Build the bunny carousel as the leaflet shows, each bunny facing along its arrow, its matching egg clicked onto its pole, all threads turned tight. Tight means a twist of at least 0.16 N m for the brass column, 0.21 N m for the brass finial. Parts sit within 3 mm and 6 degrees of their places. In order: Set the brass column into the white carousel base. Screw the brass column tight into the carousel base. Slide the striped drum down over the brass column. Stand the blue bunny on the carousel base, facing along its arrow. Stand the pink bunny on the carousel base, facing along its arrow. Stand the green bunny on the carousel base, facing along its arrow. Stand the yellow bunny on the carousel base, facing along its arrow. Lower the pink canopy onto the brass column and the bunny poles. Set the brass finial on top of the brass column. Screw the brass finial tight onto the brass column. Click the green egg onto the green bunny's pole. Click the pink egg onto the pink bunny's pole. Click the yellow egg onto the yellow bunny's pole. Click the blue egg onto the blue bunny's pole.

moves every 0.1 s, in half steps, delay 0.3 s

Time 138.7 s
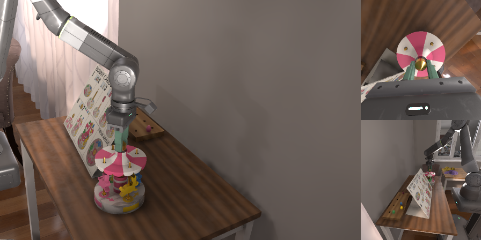C527 R469648483499600500470500405029e397534501

R497498500498612499500
R498498499500612500500
R498498499500612500500
R497498500500610500500
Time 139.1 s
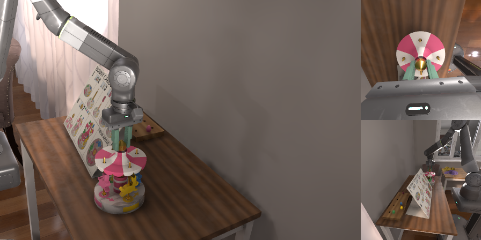C527 R469648483500600500416500446029e396534501

R498498499500610500500
R498498499500612500500
R498498499500612500500
R498498499500612500500
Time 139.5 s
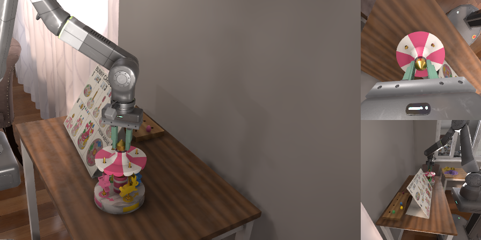C527 R469648483500600501403500526029e397534501

R496498499500612500500
R496498499500612500500
R496498499499612502500
R496498499499612502500
